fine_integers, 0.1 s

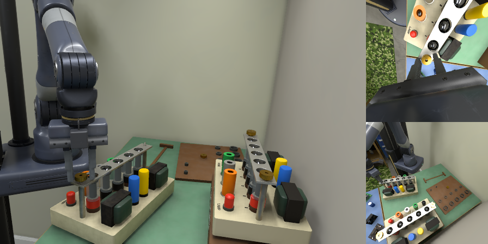R 93 -420 958, 1 0 -100, 99 -11 1, 32. Base. Camera 33 -991 1255, 44 85 -29, 89 -44 7
9268,-41957,95817,23382,20878,46,3248,0,0,0

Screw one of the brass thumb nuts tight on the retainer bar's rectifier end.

9247,-41998,95882,23380,20875,44,2648,15,16,0
